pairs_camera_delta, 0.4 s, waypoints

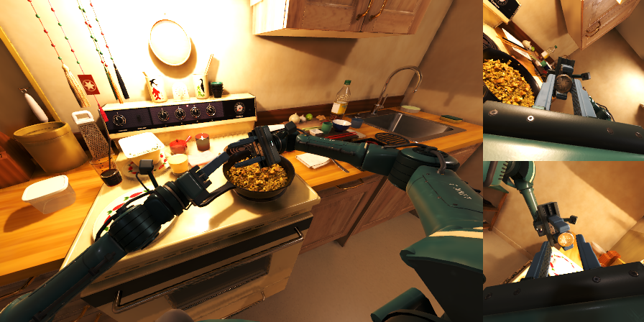R -12 -16 415, -80 26 -54, -34 -94 6, 41. L -52 -4 394, 62 -57 54, 50 -24 -83, 28. Base. Head -20 34. Camera 432, 0 -83 -56

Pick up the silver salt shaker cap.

R: position x=-26 y=+7 z=-9 rotation rx=+0.3 ry=-0.1 rz=-0.5 | L: position x=+0 y=+0 z=+0 grip=-6 | base forward=+0 left=+0 turn_left=+0.0
